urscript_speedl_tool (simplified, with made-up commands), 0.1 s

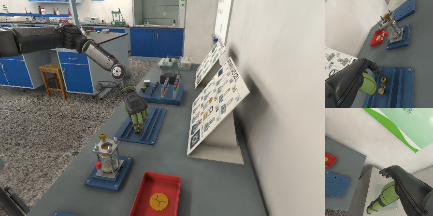R -297 44 43, 0 100 0, 90 0 -44, 96, tips 15 -12 123, 21 106 124, 4 106 125, -13 107 122, -28 104 102. L -100 425 626, 13 99 -3, -48 9 87, 26, tips 15 -26 125, 24 -67 126, 6 -67 126, -10 -40 66, -21 -39 59. Base. Camera 467, 1 48 88, 100 -1 0

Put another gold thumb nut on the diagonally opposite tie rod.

right: speedl(in_tool([0.000, 0.000, 0.000, 0.00, 0.00, 0.00]), a=5)
right: rq_move(0)
right: set_thumb([0.000, 0.000, 0.000])
right: set_index([0.000, 0.000, 0.000])
right: set_middle([0.000, 0.000, 0.000])
right: set_ring([0.000, 0.000, 0.000])
right: set_little([0.000, 0.000, 0.000])
left: speedl(in_tool([-0.003, 0.003, 0.031, 0.00, 0.00, 0.00]), a=5)
left: rq_move(187)
left: set_thumb([0.000, 0.000, 0.000])
left: set_index([0.000, 0.000, 0.000])
left: set_middle([0.000, 0.000, 0.000])
left: set_ring([0.000, 0.000, 0.000])
left: set_little([0.000, 0.000, 0.000])
set_base([0.000, 0.000, 0.00])
